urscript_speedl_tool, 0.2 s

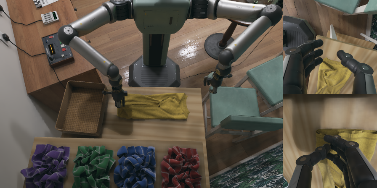R -170 1202 414, 0 95 -31, 0 31 95, 0, tips 0 -7 144, 23 -4 144, 0 8 149, -23 -5 144. L 400 1127 501, 0 100 1, 15 1 -99, 30, tips 0 25 145, 23 -23 147, 0 -23 146, -23 -23 146. Base. Camera 2008, -2 93 38, 100 3 0

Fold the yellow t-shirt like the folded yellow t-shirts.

speedl(in_tool([0.007, 0.063, 0.036, 0.34, 0.03, 0.03]), a=5) # right
rq_move(255) # right
set_thumb([0.000, 0.000, 0.000]) # right
set_index([0.000, 0.000, 0.000]) # right
set_middle([0.000, 0.000, 0.000]) # right
set_ring([0.000, 0.000, 0.000]) # right
speedl(in_tool([0.000, 0.000, 0.000, 0.00, 0.00, 0.00]), a=5) # left
rq_move(193) # left
set_thumb([0.000, 0.000, 0.000]) # left
set_index([0.000, 0.000, 0.000]) # left
set_middle([0.000, 0.000, 0.000]) # left
set_ring([0.000, 0.000, 0.000]) # left
set_base([0.000, 0.000, 0.00])
